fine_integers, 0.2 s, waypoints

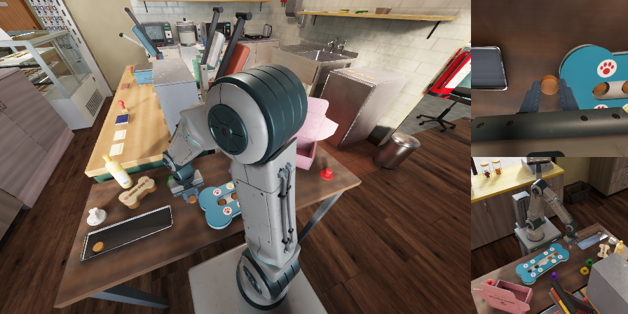R 384 147 84, 0 1 -100, 11 -99 -1, 28. Base. Camera -1 118 638, 66 -28 -69, -39 -92 0
38358,14691,8403,-31311,-1684,-9,2819,0,0,0

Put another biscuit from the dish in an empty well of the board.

38158,8821,8395,-31345,-1675,3,2589,-1,-1,0
